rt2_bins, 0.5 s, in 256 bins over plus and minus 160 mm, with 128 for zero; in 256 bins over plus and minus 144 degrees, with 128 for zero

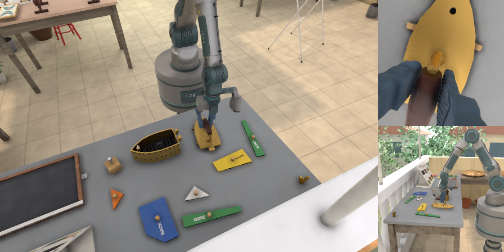R 476 -36 64, 8 -10 -99, 10 99 -9, 24. Base. Camera 1075 -297 793, -64 18 -75, 32 95 -4

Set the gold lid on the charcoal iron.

0 128 116 181 128 128 138 255 128 128 128
